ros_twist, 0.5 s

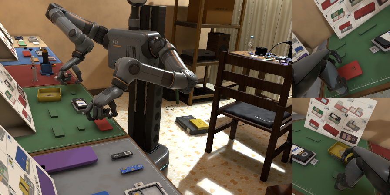R 502 -28 46, 11 32 -94, 88 -47 -6, 23, tips 17 20 107, 26 73 109, 6 44 75, -13 40 66. L 658 323 22, 1 0 -100, -95 31 -1, 30, tips 17 -15 108, 27 -78 109, 6 -44 75, -13 -41 67. Base. Camera 1321 948 450, -79 -52 -34, -56 82 6

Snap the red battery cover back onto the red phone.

right_twist: {linear: {x: 0.000, y: 0.000, z: 0.000}, angular: {x: 0.00, y: 0.00, z: 0.00}}
right_gripper: {position: 0.023}
right_thumb: {thumb_x: 0.000, thumb_y: 0.000, thumb_z: 0.000}
right_index: {index_x: 0.000, index_y: 0.000, index_z: 0.000}
right_middle: {middle_x: 0.000, middle_y: 0.000, middle_z: 0.000}
right_ring: {ring_x: 0.000, ring_y: 0.000, ring_z: 0.000}
left_twist: {linear: {x: -0.004, y: 0.002, z: -0.022}, angular: {x: 0.00, y: 0.00, z: 0.00}}
left_gripper: {position: 0.030}
left_thumb: {thumb_x: 0.000, thumb_y: 0.000, thumb_z: 0.000}
left_index: {index_x: 0.000, index_y: 0.000, index_z: 0.000}
left_middle: {middle_x: 0.000, middle_y: 0.000, middle_z: 0.000}
left_ring: {ring_x: 0.000, ring_y: 0.000, ring_z: 0.000}
cmd_vel: {linear: {x: 0.000, y: 0.000}, angular: {z: 0.000}}
